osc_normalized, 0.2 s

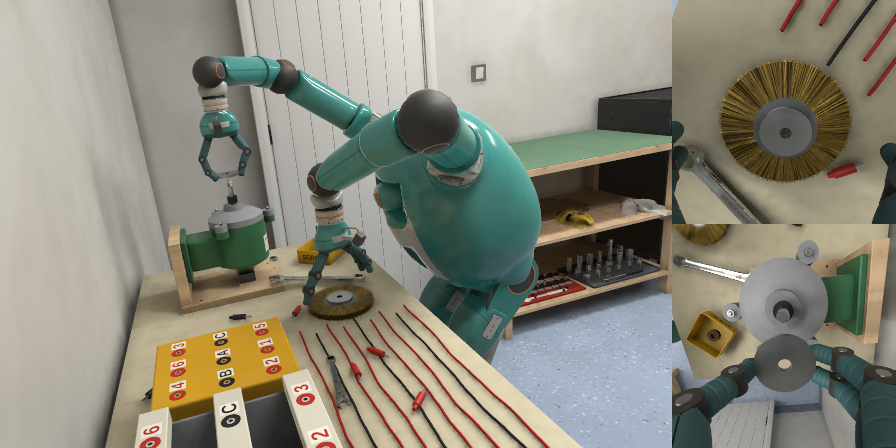R 547 -44 1082, -1 -1 -100, 100 -5 -1, 45, tips 0 -31 145, 12 32 146, -12 31 146. L 374 226 845, 0 0 -100, 86 50 0, 126, tips 0 93 134, 12 -92 135, -12 -92 135. Base. Camera 613 1166 1282, -25 -92 -29, -95 29 -12

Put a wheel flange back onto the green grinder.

[0.000, 0.003, 0.000, 0.000, 0.000, 0.000, 0.52, 0.000, 0.000, 0.000, 0.000, 0.000, 0.000, 0.000, 0.000, 0.000, 0.000, 0.000, 0.000, 0.000, 0.000, 0.000, -1.00, 0.000, 0.000, 0.000, 0.000, 0.000, 0.000, 0.000, 0.000, 0.000, 0.000, 0.000, 0.000]
